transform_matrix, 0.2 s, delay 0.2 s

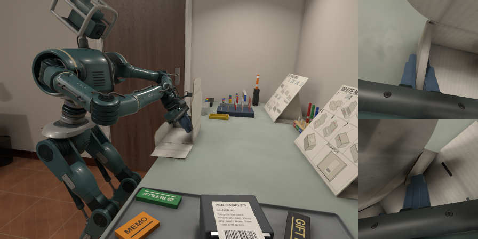R 532 -27 857, 51 16 -85, -37 -84 -39, 0. L 515 156 829, 60 1 -80, 0 -100 -1, 9. Base. Camera 699 -957 1165, -21 94 -27, 98 22 1
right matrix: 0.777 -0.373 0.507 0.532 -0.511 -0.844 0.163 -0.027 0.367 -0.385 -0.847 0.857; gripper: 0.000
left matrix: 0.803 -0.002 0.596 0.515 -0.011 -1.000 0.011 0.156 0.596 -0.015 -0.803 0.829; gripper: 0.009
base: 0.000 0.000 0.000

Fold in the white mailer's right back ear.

right matrix: 0.825 -0.316 0.469 0.501 -0.433 -0.886 0.164 -0.034 0.364 -0.339 -0.868 0.898
left matrix: 0.802 -0.006 0.598 0.515 -0.016 -1.000 0.012 0.155 0.598 -0.019 -0.801 0.829; gripper: 0.000
